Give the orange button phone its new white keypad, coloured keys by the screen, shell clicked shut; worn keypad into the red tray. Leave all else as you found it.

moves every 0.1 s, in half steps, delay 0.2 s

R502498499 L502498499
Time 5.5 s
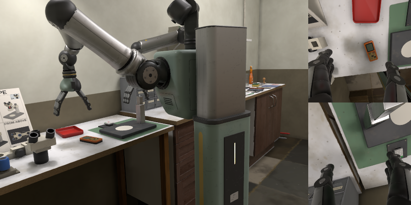C510 R472557614499600500416500446126t500425645i523574647m500574647r477574647e546466612 L405552526501600500584499554127t500576645i523426647m500426647r477426647e428459457

hold
L504498498500498500500
L504498495502494499500
L503500492504490498500
L502502490504486498500
L503502489505480497500
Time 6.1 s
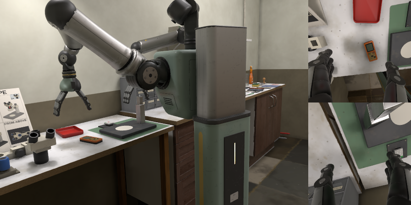C510 R472557614499600500416500446126t500425645i523574647m500574647r477574647e546466612 L405552525502600501583498556127t500576645i523426647m500426647r477426647e428460456

L503502489506476495500
L505504488505474493500e498518479
L507508487507472492500e499520476
L508510489507468492500
L511512490508466489500
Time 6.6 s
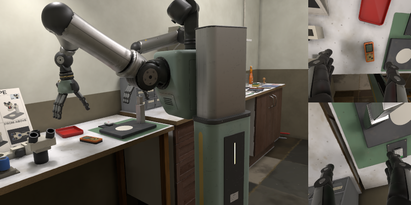C510 R472557614499600500416500446126t500425645i523574647m500574647r477574647e546466612 L406553523506600506569491572127t500576645i523426647m500426647r477426647e428465450

L514514493509464486500
L517516498508462485500
L521518500507462483500e489552474
L523520506506462481500e485558476
L527520513507462478500e484560483
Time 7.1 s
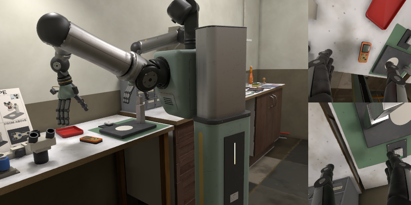C510 R472557614499600500416500446126t500425645i523574647m500574647r477574647e546466612 L408557522513598516543480588127t500576645i523426647m500426647r477426647e427474441

L532520517504462478500e483560489
L537520523502462474500e480564492
R504498500 L541518531501464472500e478564500
L544516536499466473500e475566509
L548514540497468472500e473564517
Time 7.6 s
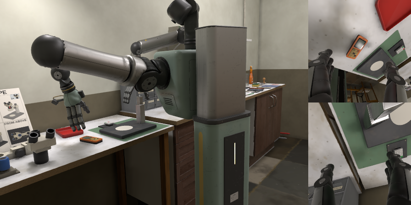C510 R472557614499600500416500446126t500425645i523574647m500574647r477574647e546467612 L417563527527592528501471596127t500576645i523426647m500426647r477426647e423490436

L553510545495472473500e470562525
L554506546493474474500e471554531
L554502546490476476500e469546539
L558500546487476475500e470540547
L557496545486478478500e471534552
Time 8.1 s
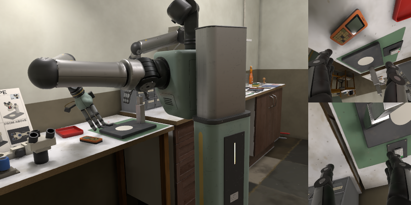C510 R472557614499600500416500446126t500425645i523574647m500574647r477574647e547466612 L430566539540585533468480592127t500576645i523426647m500426647r477426647e417506440

L556494543484482482500e471530556
Re497500499 L556492538481482485500e472516562
L553488536478482489500e476502562
L552486531476482492500e477496568
L548488527476484497500e477488568
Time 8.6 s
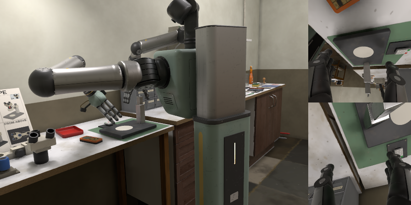C510 R472557614499600500416500446126t500425645i523574647m500574647r477574647e546466612 L443566549549582529451499587127t500576645i523426647m500426647r477426647e409514454

L542490521477484499500e485478562
L535488515477482503500e487468557
L529488512476482506500e489464557
L524490508478482509500e495462555
L519490506479480511500e499458550
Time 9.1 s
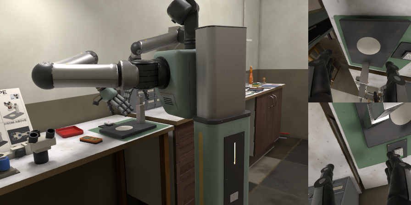C510 R472557614499600500416500446126t500425645i523574647m500574647r477574647e546466612 L455563556546587517436520574127t500576645i523426647m500426647r477426647e404509471

L513490502480480513500e502456546
L507490501481480515500e504452543
L504492498483478516500e510448536
L501492497486478516500e511450530
L495490496486480516500e510454528
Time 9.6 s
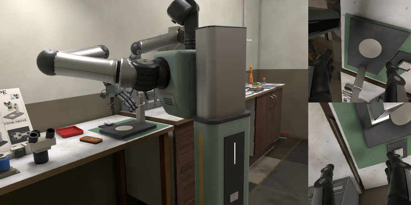C510 R472557614499600500416500446126t500425645i523574647m500574647r477574647e546466611 L458561557535593507422525558127t500576645i523426647m500426647r477426647e404497483

L493490495488480515500e513458525
L491490496490480516500e513460520
L493492495492482515500e514464518
L493492495493484513500e512468514
L493492495495488512500e511472512
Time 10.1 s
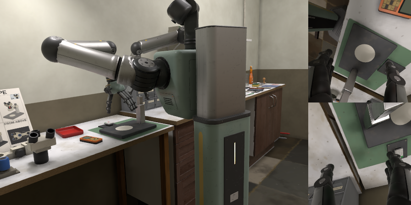C510 R472557614500600500416500446126t500425645i523574647m500574647r477574647e546466611 L455559555518598501408517537127t500576645i523426647m500426647r477426647e407485489

L494492497496490509500e510476511
L496494497497490508500e508482507
L496494497498492505500
hold
L502498499499498503500
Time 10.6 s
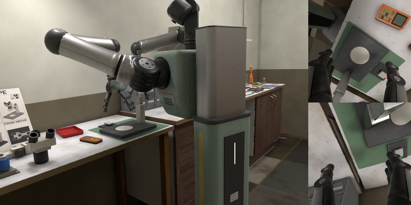C510 R472557614499600500416500446126t500425645i523574647m500574647r477574647e546466612 L453558554510600498404510525127t500576645i523426647m500426647r477426647e410478492

hold
hold
L502498499
hold
B500502501
B499511507
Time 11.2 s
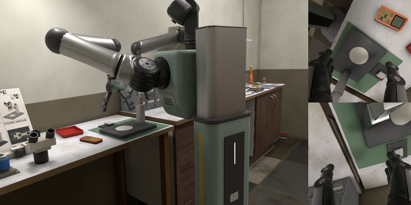C510 R472557614499600500416500446126t500425645i523574647m500574647r477574647e546466611 L452557554508600498403508524127t500576645i523426647m500426647r477426647e410477492

B496524515
B494537523
B492548529
B491555533
B490557535
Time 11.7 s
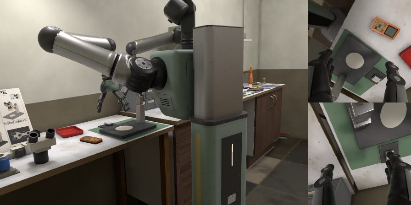C510 R462557606499600500418499442126t500425645i523574647m500574647r477574647e535466605 L444557545508600498402508520127t500576645i523426647m500426647r477426647e404477480

B491556535
B492551532
B493543527
B494532520
B497518512
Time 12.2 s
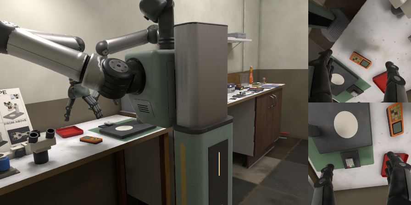C510 R427556572500600500426500433126t500425645i523574647m500574647r477574647e501466582 L417558510509600499401509508127t500576645i523426647m500426647r477426647e386477442

hold
hold
hold
hold
hold
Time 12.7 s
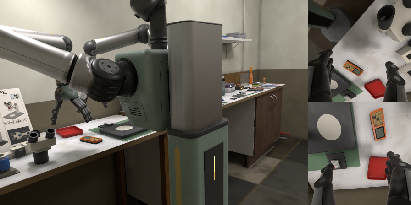C510 R418557562499600500429500430126t500425645i523574647m500574647r477574647e492466575 L411557499508600499400508504127t500576645i523426647m500426647r477426647e382477430

hold
hold
hold
hold
hold
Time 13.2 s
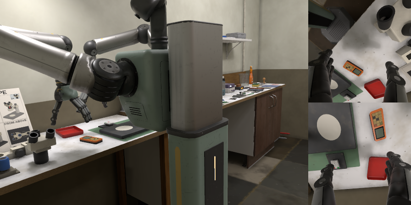C510 R418557561500600500429500430126t500425645i523574647m500574647r477574647e491466574 L411557499509600500400509504127t500576645i523426647m500426647r477426647e382477429

Li500499500r500499500
Li500492496r500492496
Li500483492r500483492
Li500481489r500481489
hold
